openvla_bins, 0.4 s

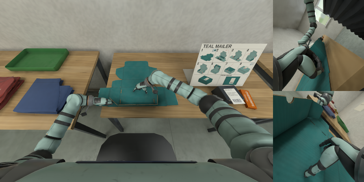R 26 7 689, -1 53 85, -99 -13 8, 61, tips 13 -11 103, 13 88 104, 6 36 62. L -173 88 623, 49 28 83, -87 28 42, 0, tips 14 -33 90, 16 -42 91, 5 -37 57. Base. Head 0 52. Camera 596, 0 -54 -84

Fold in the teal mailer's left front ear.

128 128 128 128 128 128 142 128 126 127 128 128 128 128 128 128 182 100 131 93 139 144 1 128 128 128 128 128 128 128 128 128 128 128 128 128 128
